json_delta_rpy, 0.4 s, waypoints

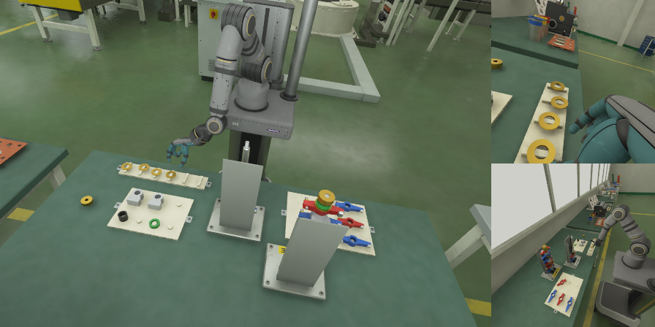R 399 -217 58, 44 -17 -88, -33 -94 2, 25, tips 13 13 104, 12 65 105, 5 36 62. Base. Camera 1080 92 721, -75 -6 -66, -17 98 10

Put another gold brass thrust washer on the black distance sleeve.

{"arm": {"position": {"x": 24.0, "y": -10.1, "z": -34.0}, "rotation": {"roll": 0.0, "pitch": 0.0, "yaw": -0.2}, "grip": 0.35, "thumb": {"thumb_x": 0.1, "thumb_y": -2.5, "thumb_z": 0.0}, "index": {"index_x": 0.0, "index_y": 2.7, "index_z": 0.0}, "middle": {"middle_x": 0.0, "middle_y": -0.2, "middle_z": -0.5}}, "base": {"forward": 0.1, "left": 0.4, "turn_left": 0.0}}
